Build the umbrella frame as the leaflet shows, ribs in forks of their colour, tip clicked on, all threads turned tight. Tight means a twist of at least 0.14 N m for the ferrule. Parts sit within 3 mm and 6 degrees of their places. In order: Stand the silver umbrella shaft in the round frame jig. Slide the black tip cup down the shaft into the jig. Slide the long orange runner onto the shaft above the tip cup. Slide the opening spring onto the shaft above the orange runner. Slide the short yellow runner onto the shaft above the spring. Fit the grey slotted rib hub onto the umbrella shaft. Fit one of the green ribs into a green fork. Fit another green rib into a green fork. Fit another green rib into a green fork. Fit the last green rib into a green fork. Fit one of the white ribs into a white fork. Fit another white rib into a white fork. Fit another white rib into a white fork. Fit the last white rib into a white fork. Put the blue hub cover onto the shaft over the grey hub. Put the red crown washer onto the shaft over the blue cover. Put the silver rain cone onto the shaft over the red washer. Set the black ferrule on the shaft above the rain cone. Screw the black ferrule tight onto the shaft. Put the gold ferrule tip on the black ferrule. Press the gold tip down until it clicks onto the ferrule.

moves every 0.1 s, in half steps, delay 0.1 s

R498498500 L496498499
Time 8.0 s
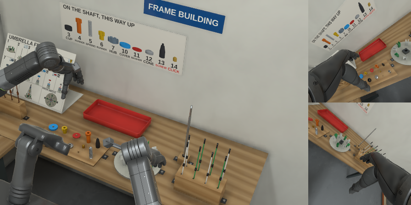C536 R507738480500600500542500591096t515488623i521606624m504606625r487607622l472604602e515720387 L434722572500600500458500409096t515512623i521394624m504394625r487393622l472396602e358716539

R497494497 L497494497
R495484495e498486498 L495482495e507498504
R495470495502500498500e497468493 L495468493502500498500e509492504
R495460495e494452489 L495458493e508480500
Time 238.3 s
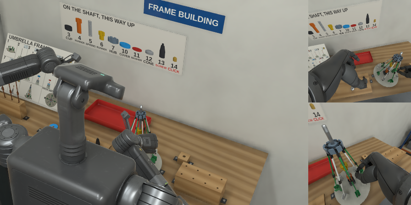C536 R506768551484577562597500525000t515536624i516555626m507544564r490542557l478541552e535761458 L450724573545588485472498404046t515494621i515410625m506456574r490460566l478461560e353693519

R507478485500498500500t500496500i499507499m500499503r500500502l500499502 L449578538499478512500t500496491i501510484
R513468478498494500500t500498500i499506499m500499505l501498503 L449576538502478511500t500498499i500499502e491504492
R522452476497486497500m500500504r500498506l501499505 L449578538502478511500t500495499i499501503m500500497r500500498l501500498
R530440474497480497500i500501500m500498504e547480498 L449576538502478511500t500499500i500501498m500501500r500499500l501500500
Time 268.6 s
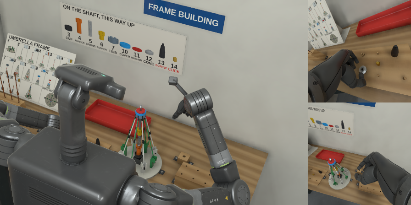C536 R533715531457587526552500586005t515532624i516561625m506543574r490541566l478540559e572733456 L424803582515599500507499400021t517478606i517428607m506456574r490460566l479461560e361711524

hold
L500498498
L503506497
L503514495502500498500
L503522497
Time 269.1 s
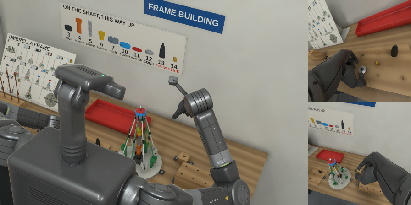C536 R533715531457587526552500586005t515532624i516561625m506543574r490541566l478540559e572733456 L425804582515599500507499400021t517478606i517428607m506456574r490460566l479461560e362712525

L503526497
L503520497e513506507
L500510498
hold
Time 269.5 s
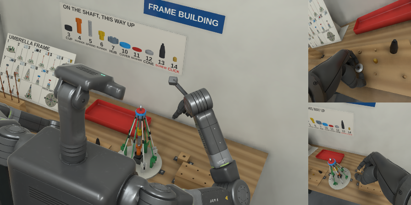C536 R533714531457587526552500586005t515532624i516561625m506543574r490541566l478540559e572733456 L425809582516599501507500400021t517478606i517428607m506456574r490460566l479461560e364714526

hold
Lt500498501i500502501
Lt500496501i500505501
hold
Lt500496500i500505500
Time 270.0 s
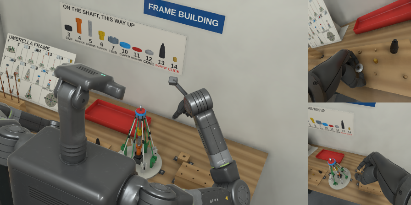C536 R533715531457587526552500586005t515532624i516561625m506543574r490541566l478540559e572732455 L425809582516599501507500400019t517477607i517430608m506456574r490460566l479461560e364714526

Li501506500
Lt500501500i500501500
Lt500500499i500502498m500500499r500500499l500500499
Lt500497498i501504497m500500497r500500497l500500498
